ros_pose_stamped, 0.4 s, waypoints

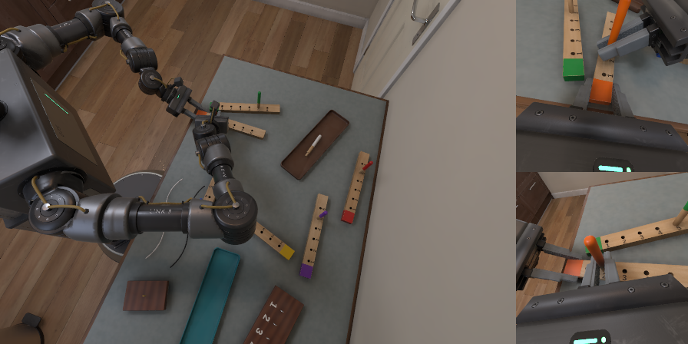R 545 -60 45, 49 65 -57, 80 -60 0, 11. L 501 -14 18, 51 -66 -55, -79 -61 0, 34. Base. Camera 346 -585 869, 23 28 -93, 83 -56 4
right_pose: {position: {x: 0.5448, y: -0.0600, z: 0.0447}, orientation: {x: -0.794, y: -0.395, z: -0.414, w: 0.206}}
right_gripper: {position: 0.0105}
left_pose: {position: {x: 0.5007, y: -0.0138, z: 0.0178}, orientation: {x: 0.790, y: -0.388, z: 0.427, w: 0.208}}
left_gripper: {position: 0.0344}
base: {forward: 0.0000, left: 0.0000, turn_left: 0.000}

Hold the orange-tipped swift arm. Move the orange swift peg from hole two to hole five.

right_pose: {position: {x: 0.5448, y: -0.0599, z: 0.0661}, orientation: {x: -0.793, y: -0.395, z: -0.415, w: 0.206}}
right_gripper: {position: 0.0000}
left_pose: {position: {x: 0.4998, y: -0.0129, z: 0.0126}, orientation: {x: 0.793, y: -0.389, z: 0.422, w: 0.206}}
left_gripper: {position: 0.0000}
